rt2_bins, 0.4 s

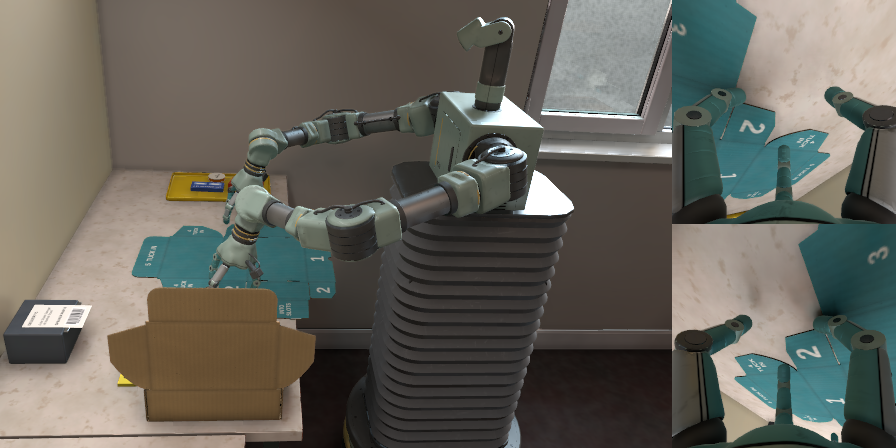R 628 -252 808, 31 0 -95, -48 86 -16, 78, tips 0 -49 147, 40 22 146, -41 24 147. L 636 148 812, 30 0 -95, 47 87 15, 99, tips 0 58 146, 48 -28 147, -50 -29 147. Base. Camera 547 1366 1627, -12 -88 -46, -99 9 8

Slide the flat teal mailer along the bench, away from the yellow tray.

0 128 128 131 128 128 128 96 128 128 128 129 129 128 128 128 128 128 128 131 128 128 128 64 128 128 128 130 127 127 128 128 128 128 128 128
